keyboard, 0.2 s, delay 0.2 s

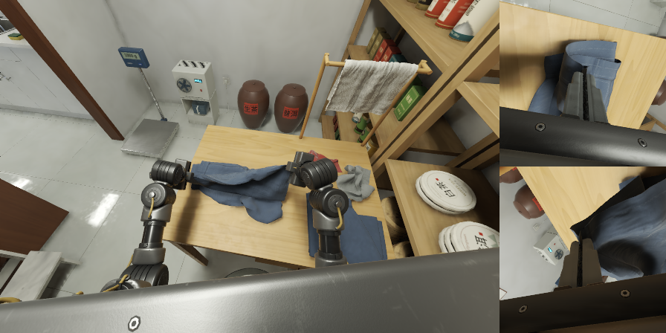R 155 569 413, -15 74 66, -25 62 -75, 2. L -263 663 431, 0 87 50, 19 -49 85, 3. Base. Head -6 54. Camera 1559, 0 81 59, 100 0 0

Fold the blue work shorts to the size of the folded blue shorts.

R> x2 L> x3 B 51 0 -0.2
